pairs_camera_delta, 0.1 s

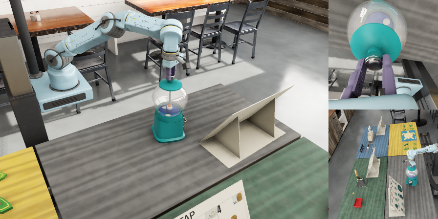R 21 -139 1157, -3 82 58, -55 47 -69, 30. Base. Camera 879, 3 -81 -58

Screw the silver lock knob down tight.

position x=-4 y=-2 z=+3 rotation rx=-0.7 ry=+18.6 rz=+13.3 grip=-29 | base forward=+0 left=+0 turn_left=+0.0
